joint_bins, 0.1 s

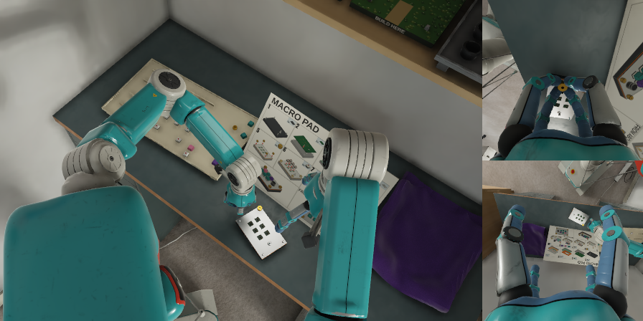R joints 122 17 -60 52 109 -115 -21, 418 35 559, 0 0 -100, -1 100 0, 126, tips 0 -73 123, 72 0 123, 0 72 123, -72 0 123. L joints 41 61 -62 117 -116 81 139, 358 285 78, -1 1 -100, 23 97 1, 10, tips 0 12 122, 12 0 123, 0 -11 123, -11 0 123. Torso joints 473. Base. Camera 194 -184 1245, 15 46 -88, 97 -25 4

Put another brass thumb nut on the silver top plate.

128 128 128 128 128 128 128 255 128 128 128 128 128 128 128 128 128 128 128 128 136 111 127 113 127 133 141 0 128 128 128 128 128 128 128 128 128 128 128 128 128 128 128 128
